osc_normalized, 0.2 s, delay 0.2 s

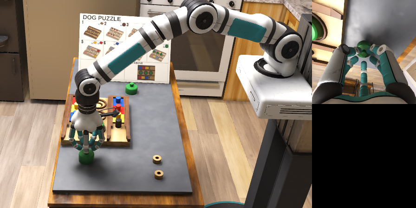R 724 166 82, 0 0 -100, 60 80 0, 32, tips 0 -24 147, 22 -7 147, 14 19 147, -14 19 147, -22 -8 147. Base. Camera 668 1355 1033, -12 -83 -54, -99 8 9

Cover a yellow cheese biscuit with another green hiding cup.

[0.004, 0.002, -0.020, 0.000, 0.000, 0.000, 0.77, 0.000, 0.014, 0.000, -0.011, 0.004, 0.001, -0.009, -0.010, 0.001, 0.005, -0.007, 0.001, 0.010, 0.004, 0.001, 0.000, 0.000, 0.000]
